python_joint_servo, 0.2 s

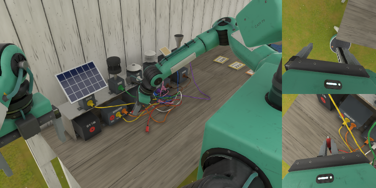R joints 99 36 -117 105 79 -44 29, 620 -101 150, 30 31 -90, 71 -70 0, 13. L joints 120 75 -85 119 -66 115 -130, 413 390 453, 0 0 -100, 0 -100 0, 110. Torso joints 727. Base. Camera 18 453 814, 58 -58 -57, -73 -68 -5
right.servo_j([1.728, 0.637, -2.036, 1.836, 1.374, -0.767, 0.499])
right.gripper.move(0.013)
left.servo_j([2.094, 1.301, -1.492, 2.069, -1.151, 2.001, -2.275])
left.gripper.move(0.110)
torso.move(0.727)
base.move(0.000, 0.000, 0.000)

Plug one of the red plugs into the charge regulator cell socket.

right.servo_j([1.673, 0.542, -2.026, 1.801, 1.121, -0.827, 0.991])
right.gripper.move(0.000)
left.servo_j([2.097, 1.299, -1.490, 2.065, -1.147, 2.005, -2.275])
torso.move(0.724)
base.move(0.000, 0.000, 0.001)
